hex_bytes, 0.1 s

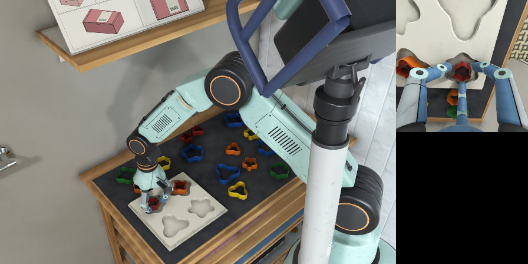R -167 919 824, 0 100 0, -98 0 -22, 45, tips 0 -30 146, 26 15 147, -27 16 147. Base. Camera 1823, -2 62 79, 100 3 0

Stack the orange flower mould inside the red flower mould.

7FF8007C5800800800AE3800800800800800800800800800800800800
